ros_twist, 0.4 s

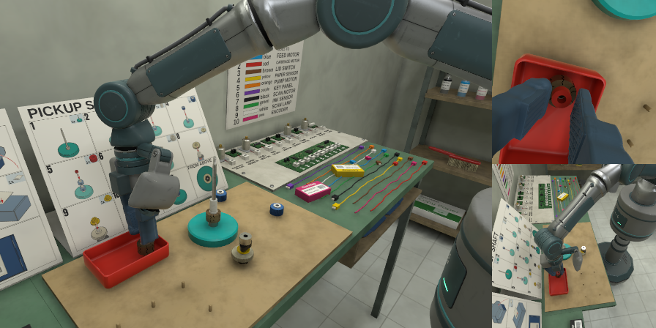R 680 267 858, -14 3 -99, -96 23 14, 23. Base. Camera 283 630 1248, 43 -80 -41, -87 -50 6

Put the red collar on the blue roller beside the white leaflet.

twist: {linear: {x: 0.001, y: 0.000, z: -0.029}, angular: {x: 0.00, y: 0.00, z: 0.00}}
gripper: {position: 0.023}
cmd_vel: {linear: {x: 0.000, y: 0.000}, angular: {z: 0.000}}
